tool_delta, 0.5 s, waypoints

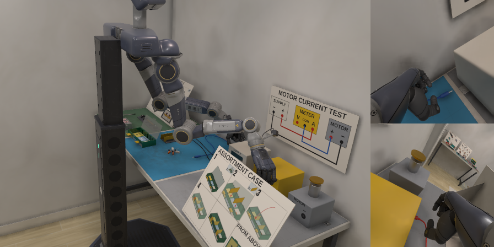R 359 705 1182, 4 100 2, 37 0 -93, 13, tips 17 27 106, 17 67 107, 7 44 74, -10 40 66, -21 39 60. L 306 756 1628, 10 97 -22, -92 0 -39, 13, tips 17 -28 106, 17 -67 108, 6 -44 74, -10 -40 66, -21 -39 59. Base. Camera 811, 2 36 93, 100 -4 0

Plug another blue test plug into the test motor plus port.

R500500500500500500501t500499500i500500500m500500500r500500500l500500500 L503501563501500498500t500500501i500500500m500500500r500501500l500500499 B500500500
